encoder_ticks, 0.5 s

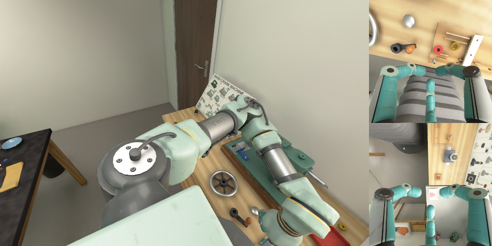R joints 146 74 -122 132 -105 120 -134, 304 -350 397, 0 0 -100, 86 -51 0, 40, tips 0 -28 133, 24 14 133, -24 14 133. L joints 82 23 -108 124 -136 93 30, 349 67 121, -1 1 -100, 70 -72 -1, 22, tips 0 19 132, 17 -9 133, -16 -9 133. Torso joints 464. Base. Head 65 41. Camera 62 74 708, 32 69 -65, 90 -43 0
3713,2886,662,3554,848,3416,520,40,0,-28,133,24,14,133,-24,14,133,2976,2313,824,3454,503,3102,2388,22,0,19,132,17,-9,133,-16,-9,133,464,0,0,2048,2783,2512

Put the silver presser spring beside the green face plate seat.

3713,2885,662,3554,849,3415,521,40,0,-28,133,24,14,133,-25,14,132,2914,2261,748,3422,422,3042,2315,23,0,19,132,17,-9,133,-17,-10,133,464,0,0,2048,2782,2512
